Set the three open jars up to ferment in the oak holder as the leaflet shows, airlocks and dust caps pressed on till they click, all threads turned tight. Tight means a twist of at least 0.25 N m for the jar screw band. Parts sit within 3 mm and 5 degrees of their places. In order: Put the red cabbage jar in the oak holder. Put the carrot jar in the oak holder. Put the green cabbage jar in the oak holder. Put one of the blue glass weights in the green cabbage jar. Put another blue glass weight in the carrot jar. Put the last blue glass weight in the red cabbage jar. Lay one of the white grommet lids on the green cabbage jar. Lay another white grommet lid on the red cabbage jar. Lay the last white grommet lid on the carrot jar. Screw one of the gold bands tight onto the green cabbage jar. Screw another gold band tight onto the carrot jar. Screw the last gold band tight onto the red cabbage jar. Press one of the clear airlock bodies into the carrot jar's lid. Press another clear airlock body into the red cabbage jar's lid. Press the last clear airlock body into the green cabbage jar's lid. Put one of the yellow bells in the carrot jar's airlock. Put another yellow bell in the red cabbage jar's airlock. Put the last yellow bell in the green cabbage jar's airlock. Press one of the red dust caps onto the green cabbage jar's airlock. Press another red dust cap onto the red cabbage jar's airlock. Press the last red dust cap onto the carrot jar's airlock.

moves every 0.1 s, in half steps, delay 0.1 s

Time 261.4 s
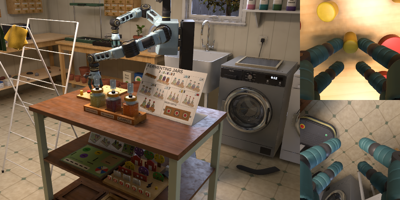C520 R428615871500600500467500594022t519481631i519519631m481519631r481481631e491539910 L408660733500600500425500566016t519517631i519484631m481485630r481515630e473583697

L507466496m500509497r500491497
L520444478t500493498
L537426455
L553418434
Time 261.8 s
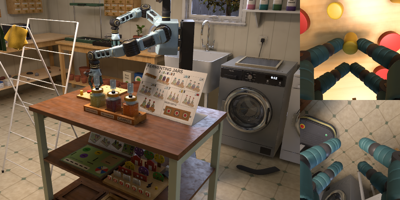C520 R428615871500600500467500594022t519481631i519519631m481519631r481481631e491539910 L410654731499600500425499566014t519515630i519485630m481493627r481507627e474581695

L566422418
L571428410
L574434407
L576438406
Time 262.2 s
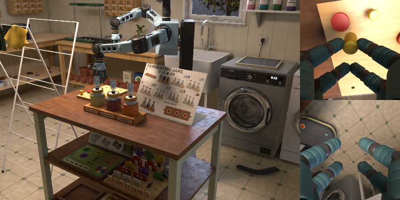C520 R428615870500600500467500594022t519481631i519519631m481519631r481481631e491539910 L420640717499600500425499566014t519515630i519485630m481493627r481507627e487575684

L576440406
L579444406
L580446404
L580446402
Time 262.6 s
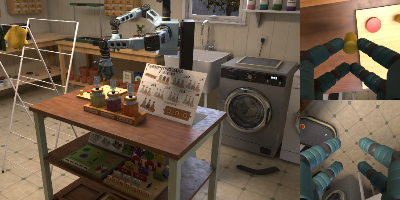C520 R428615870500600500467500594022t519481631i519519631m481519631r481481631e491539910 L434630700499600500425499566014t519515630i519485630m481493627r481507627e505570676

L580448402
L579448403e588488495
L579450403e582496501
L580452402
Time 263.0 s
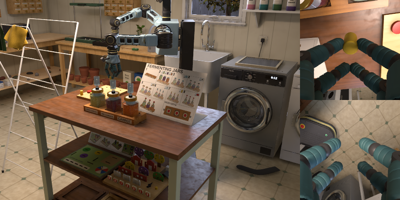C520 R428615870500600500467500594022t519481631i519519631m481519631r481481631e491539910 L447621683499600501425499566014t519515630i519485630m481493627r481507627e522566674

L581454400
L581454400
L580454399
L581456400
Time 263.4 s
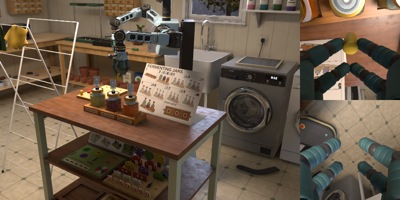C520 R428615870500600500467500594022t519481631i519519631m481519631r481481631e491539910 L461613665499600501425499566014t519515630i519485630m481493627r481507627e536565676

L580460402e540500512
L576470409e528500509
L567480420e520504506
L550494442e513500504
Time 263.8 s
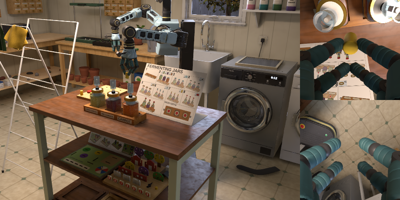C520 R428615870500600500467500594022t519481631i519519631m481519631r481481631e491539910 L474607648499600501425499566014t519515630i519485630m481493627r481507627e543565678

L533504462
L517508483
hold
hold
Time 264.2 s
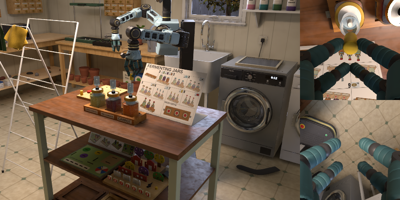C520 R428615870500600500467500594022t519481631i519519631m481519631r481481631e491539910 L480607641500600501425499566014t519515630i519485630m481493627r481507627e545565678

hold
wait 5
L504492501500492500500
L506486500500484500500
L507480499501466499500
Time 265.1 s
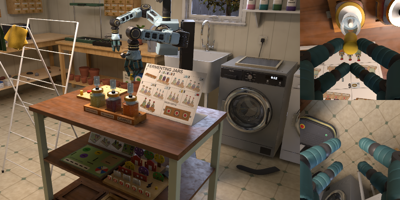C520 R428615870500600500467500594022t519481631i519519631m481519631r481481631e491539910 L480607641500600501424500565014t519515630i519485630m481493627r481507627e546565678

L508478500501450499500
L508476500501436496500e493480499
L509474497501430496500e496470501
L509474497501434496500e497466503
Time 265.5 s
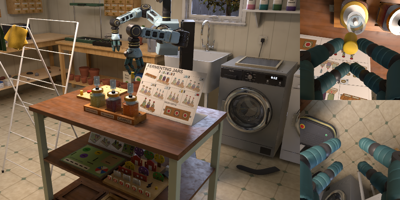C520 R428615870500600500467500594022t519481631i519519631m481519631r481481631e491539910 L481604641501600501409500542014t519515630i519485630m481493627r481507627e545564678

L509476497500442497500
L507480499500460497500
L507484499500474497500e500488503
L504488501e500488503
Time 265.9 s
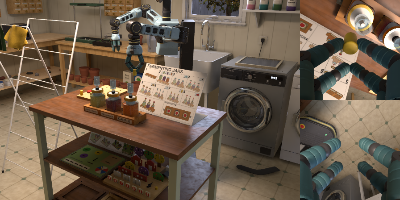C520 R428615870500600500467500594022t519481631i519519631m481519631r481481631e490539910 L482600640502600503400502507014t519515630i519485630m481493627r481507627e545559679

L504494501500496500500
hold
hold
L503498503
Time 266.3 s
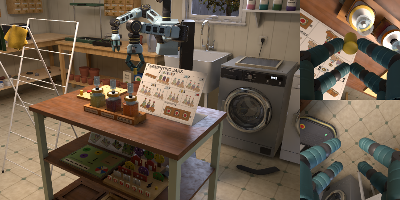C520 R428615870500600500467500594022t519481631i519519631m481519631r481481631e491539910 L482598640503600503400502502014t519515630i519485630m481493627r481507627e544557679

L500500503
L494508503
L486520503
L472540503
L465556504
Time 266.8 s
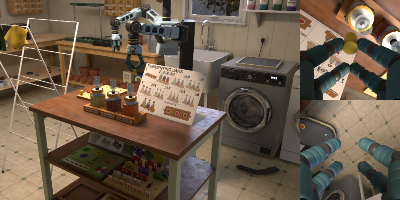C520 R428615870500600500467500594022t519481631i519519631m481519631r481481631e491539910 L481600640502600503400502502014t519515630i519485630m481493627r481507627e544557679

L469556503
L483548503
L496534501
L501524501
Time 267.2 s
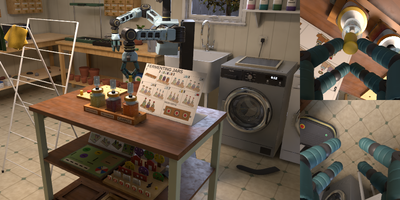C520 R428615870500600500467500594022t519481631i519519631m481519631r481481631e491539910 L475610640503600503400503502014t519515630i519485630m481493627r481507627e540559677

L503518503t500496499i500509497m500499501r500501501
L503518503t500499500i500505498m500495502r500505502
L501516501
L501512501m500497501r500503501
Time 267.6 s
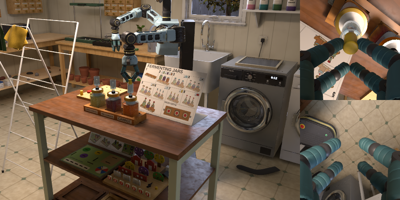C520 R428615870500600500467500594022t519481631i519519631m481519631r481481631e491539910 L475614640503600503400503502015t519516631i519485630m481492628r481508628e540559677

Lt500497499
hold
hold
Li500503499
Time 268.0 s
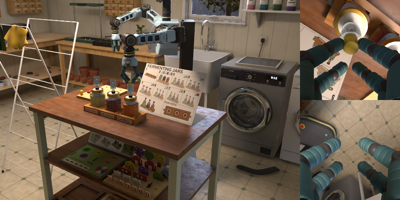C520 R428615870500600500467500594022t519481631i519519631m481519631r481481631e491539910 L475616640502600503400502502015t519517631i519485630m481489629r481511629e540559677

Lt500499500i500501500
Lt500501500i500499500m500499500r500501500
Lt500504500i500497500m500496500r500504500
Lt500505500i500496500m500495500r500505500
hold
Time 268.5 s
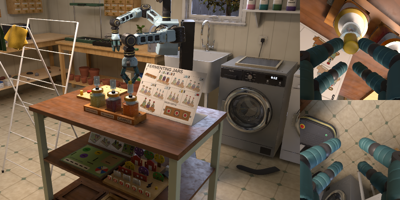C520 R428615870500600500467500594022t519481631i519519631m481519631r481481631e491539910 L475616640502600503400502502018t519518631i519484631m481488629r481512629e540559677

Li500497500m500494501r500506501
Li500497500m500494501r500506501
L503496503m500495501r500505501
L503486503m500496501
